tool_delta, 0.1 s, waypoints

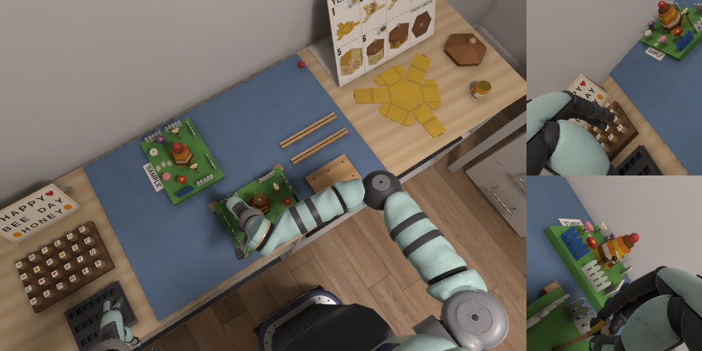R -77 1002 249, -4 96 26, -64 -23 74, 11, tips 13 25 105, 21 50 106, 5 47 105. L -293 847 -46, 0 100 0, 53 0 -85, 81, tips 13 10 103, 18 -89 104, 3 -89 105. Base. Camera 1098, 0 95 32, 100 0 0

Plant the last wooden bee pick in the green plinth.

R501499506499500500499t500501500i500499500m500500500 L500500500500500500500 B499499500
